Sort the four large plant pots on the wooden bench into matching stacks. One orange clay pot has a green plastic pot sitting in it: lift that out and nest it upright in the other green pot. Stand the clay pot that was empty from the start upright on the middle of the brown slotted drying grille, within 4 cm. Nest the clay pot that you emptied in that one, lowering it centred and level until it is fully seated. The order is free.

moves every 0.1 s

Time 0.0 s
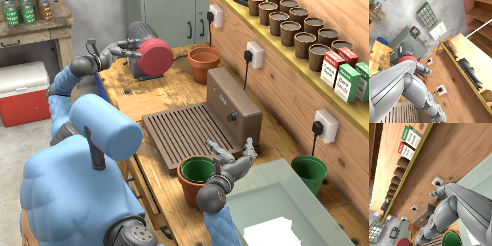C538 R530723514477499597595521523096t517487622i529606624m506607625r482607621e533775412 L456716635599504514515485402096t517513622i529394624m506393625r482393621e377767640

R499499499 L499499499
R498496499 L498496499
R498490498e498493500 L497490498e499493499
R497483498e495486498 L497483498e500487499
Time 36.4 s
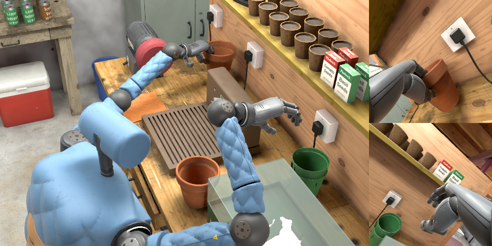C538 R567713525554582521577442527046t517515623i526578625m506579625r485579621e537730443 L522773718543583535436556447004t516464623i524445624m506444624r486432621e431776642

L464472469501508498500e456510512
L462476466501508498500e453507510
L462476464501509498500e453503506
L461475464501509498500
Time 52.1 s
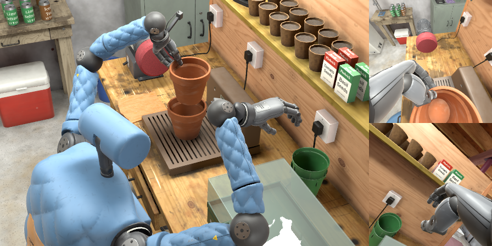C538 R567713525554582521577442527046t517515623i526578625m506579625r485579621e537730443 L491730639557582495549461422004t516468623i524450623m506445625r487450621e412723630

hold
hold
L498495498498500498500
L498496498
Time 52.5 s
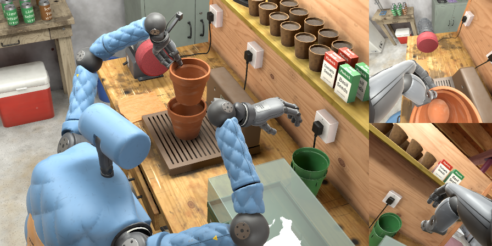C538 R567713525554582521577442527046t517515623i526578625m506579625r485579621e537730443 L491731639557582495550461423004t516468623i524450623m506445625r487450621e412724630

hold
L497500498497500498500
L495506497496500497500
L494515496496500496500
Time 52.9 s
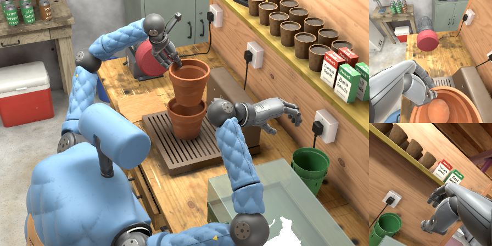C538 R567713525554582521577442527046t517515623i526578625m506579625r485579621e537730443 L490733639558581494550459424004t516468623i524450623m506445625r487450621e410725631

L493523496496500496500
L493528497497500497500
L496530498
L498530498498500498500e493514508
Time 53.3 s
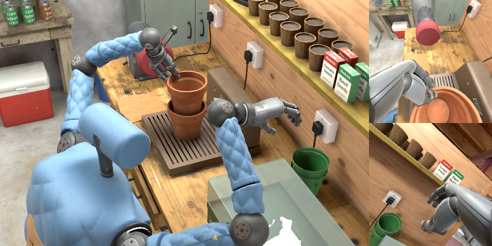C538 R567713525554582521577442527046t517515623i526578625m506579625r485579621e537730443 L489746638561579493549456425004t516468623i524450623m506445625r487450621e405733636

L498528498e493512506
L498522499
L498515499
L498509499
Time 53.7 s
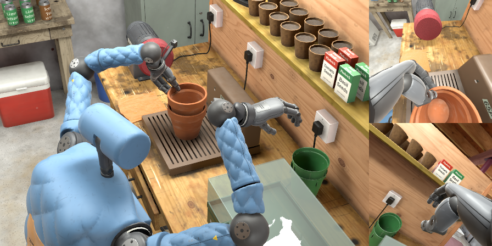C538 R567713525554582521577442527046t517515623i526578625m506579625r485579621e537730443 L489758638561579493549456425004t517468623i524450623m506445625r487450621e402738639

L498507498
L500505498500500500500t504481494i499508497m500507497r500504498
Lt499500500i500499500m500500501r500500501
L500502499t500501500m500499500r500499500
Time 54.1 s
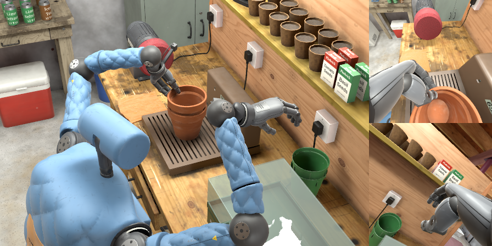C538 R567713525554582521577442527046t517515623i526578625m506579625r485579621e537730443 L489760638561579494549457424006t517470624i524450623m506445625r487450621e402739639

L499501499t500500499i500498500m500498500r500498500
L499499498t500500499i500497500m500497500r500497500
Lt500501499i500497500m500496500r500497500
L498497499t500506500i501488501m500489499r499488499
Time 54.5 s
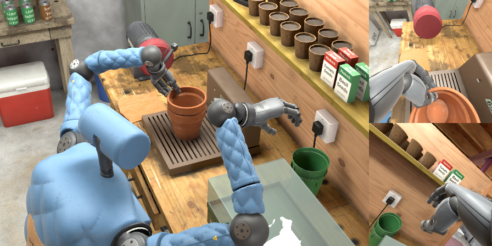C538 R567713525554582521577442527046t517515623i526578625m506579625r485579621e537730443 L489760638561579493548456425011t516471623i524447623m506442625r487446622e402739639

L498496499t500509501i501484502m500486500r499484499
L499497499t500505501i501486502m500490500r499488500
Lt500501500i501492501r499491500
Lr500496500
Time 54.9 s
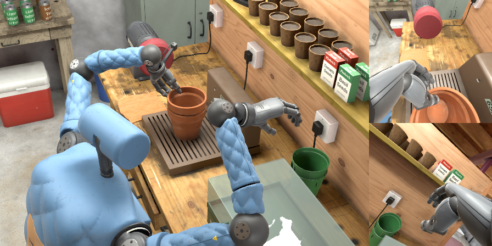C538 R567713525554582521577442527046t517515623i526578625m506579625r485579621e537730443 L489760638561579493548456425031t516478624i525431625m506430625r485432621e402739639

Li500498500
hold
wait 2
L500498498
hold
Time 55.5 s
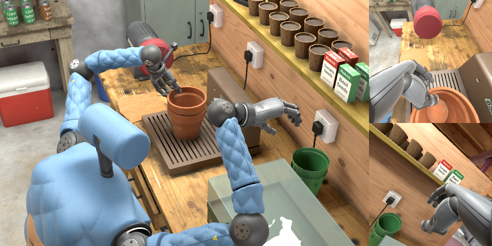C538 R567713525554582521577442527046t517515623i526578625m506579625r485579621e537730443 L489760637561579493548456425032t517477623i526429625m506429625r485429621e402739639

hold
hold
L499490499
L499479499
L498467499500501499500
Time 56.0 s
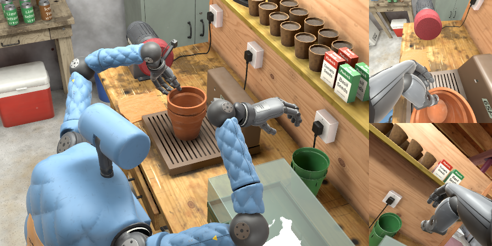C538 R567713525554582521577442527046t517515623i526578625m506579625r485579621e537730443 L489756637561579493548456425032t517477623i526429625m506429625r485429621e403737638

L495460499500502499500t500503500i500497500m500497500r500497500e503484492
L486466499502507496500t500509500i501491500m500491500r499491500
L476478499504513493500t500514500i501487500m500486500r499487500
L472488501504515492500t500513500i501488500m500488500r499488500
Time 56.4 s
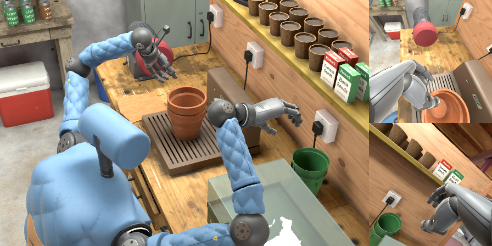C538 R567713525554582521577442527046t517515623i526578625m506579625r485579621e537730443 L483742637564576488537455419047t517485623i526421625m506421625r485421621e398736637

L472492501504515492500t500508500
L475493500504515492500m500497500
L477493500504513493500
L483495499503509495500e489517503
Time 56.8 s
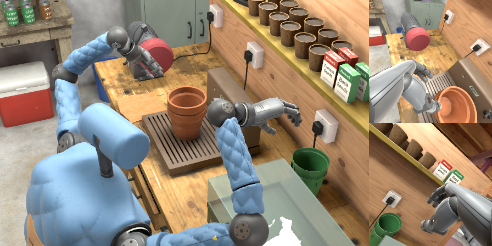C538 R567713525554582521577442527046t517515623i526578625m506579625r485579621e537730443 L472739637569569478513458410062t516493623i527414625m506414625r484414621e385746639

L489496499502506497500e495513503
L495498499
L498498499500501500500
hold
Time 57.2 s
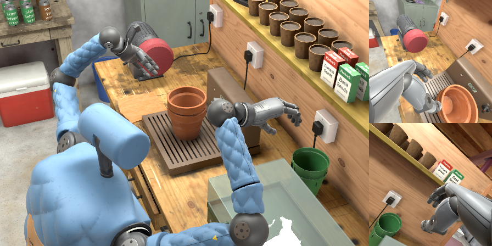C538 R567713525554582521577442527046t517515623i526578625m506579625r485579621e537730443 L470738637570567475507460409063t516493623i527414625m506414625r484414621e383750639

hold
hold
hold
hold
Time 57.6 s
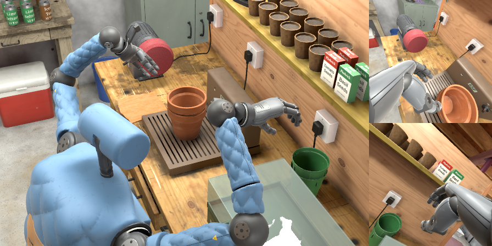C538 R567713525554582521577442527046t517515623i526578625m506579625r485579621e537730443 L470738637569568475507459409063t516493623i527414625m506414625r484414621e383750639

hold
hold
hold
hold
